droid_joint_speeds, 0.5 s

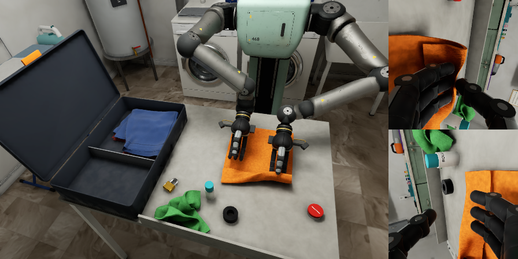R joints 95 11 -122 103 -57 -66 -3, 657 -27 90, 90 2 -43, -43 -2 -90, 44, tips 0 -32 146, 23 31 147, 0 31 147, -23 31 147. L joints 69 42 -103 108 11 -66 -90, 678 142 70, 90 2 -43, 43 1 90, 4, tips 0 12 145, 23 -8 147, 0 -10 147, -23 -8 146. Torso joints 686. Base. Camera 1267 105 853, -64 -31 -70, -34 93 -10

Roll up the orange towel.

[0.09, 0.08, 0.19, -0.06, -0.11, 0.59, -0.14, 0.40, 0.000, -0.021, 0.000, 0.000, 0.021, 0.000, 0.000, 0.021, 0.000, 0.000, 0.021, 0.000, -0.49, -0.17, 1.21, -0.17, -1.67, 0.07, 0.58, 1.00, 0.000, 0.000, 0.000, 0.000, 0.000, 0.000, 0.000, 0.000, 0.000, 0.000, 0.000, 0.000, 0.000, 0.000, 0.000, 0.000]
